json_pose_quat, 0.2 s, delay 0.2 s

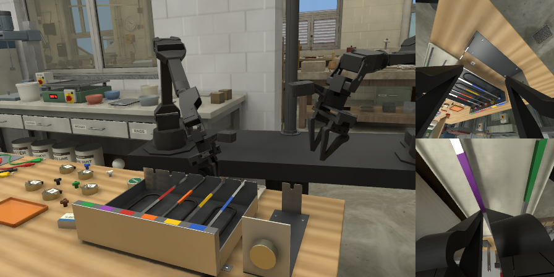R 375 -185 836, 16 37 -91, -98 15 -11, 5. L 494 95 993, 10 -33 -94, 96 29 1, 65. Camera 1230 69 1239, -91 -29 -28, -29 96 -5
{"right": {"position": [0.375, -0.185, 0.836], "rotation": [0.188, -0.646, 0.734, 0.087], "gripper": 0.005}, "left": {"position": [0.494, 0.095, 0.993], "rotation": [0.142, 0.587, 0.791, -0.102], "gripper": 0.065}}

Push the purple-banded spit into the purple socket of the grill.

{"right": {"position": [0.376, -0.185, 0.916], "rotation": [0.193, -0.645, 0.734, 0.086], "gripper": 0.001}}
